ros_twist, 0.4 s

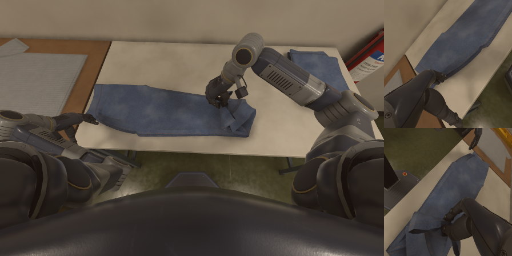R 417 -114 961, -2 -36 -93, 4 93 -36, 1, tips 16 35 124, 22 50 126, 8 51 126, -12 47 122, -28 49 109. L 327 460 879, -14 5 -99, -91 38 15, 96, tips 15 12 123, 21 -106 124, 4 -106 125, -13 -107 122, -28 -104 102. Base. Head 0 66. Camera 93 0 1459, 40 0 -91, 0 -100 0

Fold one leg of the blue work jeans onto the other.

right_twist: {linear: {x: 0.001, y: 0.080, z: -0.078}, angular: {x: -0.15, y: 0.01, z: 0.00}}
right_gripper: {position: 0.000}
right_thumb: {thumb_x: 0.000, thumb_y: 0.000, thumb_z: 0.000}
right_index: {index_x: 0.000, index_y: 0.000, index_z: 0.000}
right_middle: {middle_x: 0.000, middle_y: 0.000, middle_z: 0.000}
right_ring: {ring_x: 0.000, ring_y: 0.000, ring_z: 0.000}
right_little: {little_x: 0.000, little_y: 0.000, little_z: 0.000}
left_twist: {linear: {x: 0.000, y: 0.000, z: 0.000}, angular: {x: 0.00, y: 0.00, z: 0.00}}
left_gripper: {position: 0.096}
left_thumb: {thumb_x: 0.000, thumb_y: 0.000, thumb_z: 0.000}
left_index: {index_x: 0.000, index_y: 0.000, index_z: 0.000}
left_middle: {middle_x: 0.000, middle_y: 0.000, middle_z: 0.000}
left_ring: {ring_x: 0.000, ring_y: 0.000, ring_z: 0.000}
left_little: {little_x: 0.000, little_y: 0.000, little_z: 0.000}
cmd_vel: {linear: {x: 0.000, y: 0.000}, angular: {z: 0.000}}
head: {pan: 0.00, tilt: 0.00}
